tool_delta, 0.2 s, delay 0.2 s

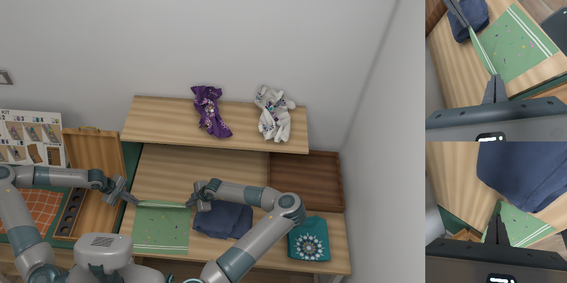R -129 1534 922, -47 85 24, 14 34 -93, 1. L -371 1532 936, 50 86 11, -42 35 -84, 2. Base. Camera 1637, -1 76 64, 100 1 0

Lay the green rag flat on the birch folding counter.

R499531504497497476499 L506529507495508532499 B500500500
